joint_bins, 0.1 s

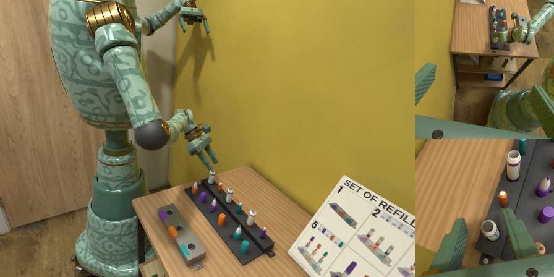R joints 24 38 -72 109 30 -117 -32, 378 -252 121, 54 -45 -71, -65 -76 -2, 42. L joints 54 72 -20 119 -87 98 -61, 361 243 564, 16 -75 -64, -98 -18 -3, 110. Torso joints 496. Base. Camera 121 -985 636, 26 85 -46, 97 -23 12

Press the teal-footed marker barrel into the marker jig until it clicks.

130 127 124 119 123 138 127 98 128 128 128 128 128 128 128 255 128 128 128 128
